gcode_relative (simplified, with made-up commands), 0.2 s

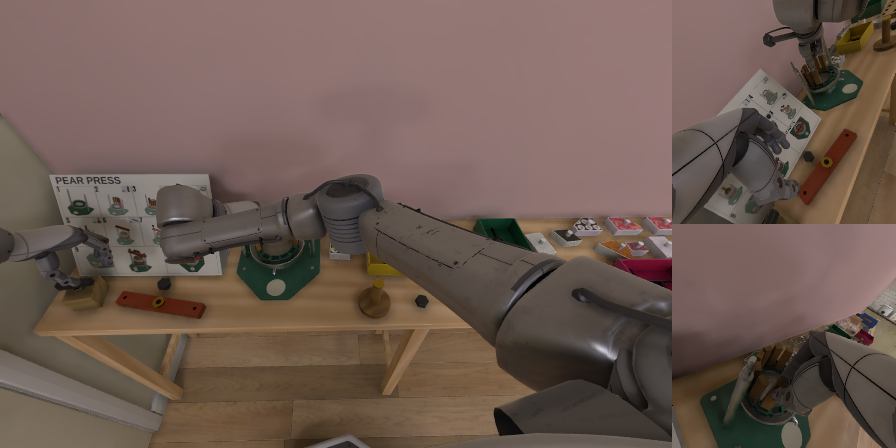R 677 61 1005, 19 -2 -98, 25 -97 7, 0, tips 17 39 134, 17 60 135, 7 48 68, -11 47 60. L 607 402 1057, 0 0 -100, -72 70 0, 48, tips 13 -18 134, 24 -83 136, 6 -83 135, -11 -84 131. Base. Head -15 48. Camera 133 -17 1598, 64 -18 -75, -26 -97 0

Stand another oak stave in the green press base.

T1 G91 G1 X-0.4 Y-1.6 Z-0.1
T2 G91 G1 X0.0 Y0.0 Z0.0 A0.0 B0.0 C0.0 S48.4
